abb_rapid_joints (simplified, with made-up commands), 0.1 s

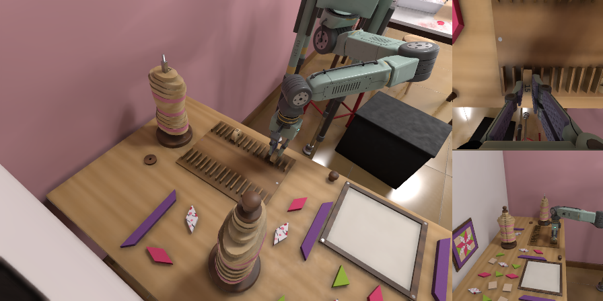R joints -49 106 96 107 -103 -80 134, 711 -31 55, 0 0 -100, -17 -99 0, 15. Torso joints 592. Base. Camera 1310 16 695, -61 -24 -76, -43 90 6
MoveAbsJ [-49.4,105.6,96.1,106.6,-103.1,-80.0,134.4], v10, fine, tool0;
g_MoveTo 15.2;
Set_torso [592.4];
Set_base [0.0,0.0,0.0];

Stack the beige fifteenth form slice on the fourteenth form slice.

MoveAbsJ [-49.7,106.5,94.3,106.3,-104.5,-81.5,134.7], v80, fine, tool0;
g_MoveTo 8.4;
Set_base [0.2,0.0,0.0];
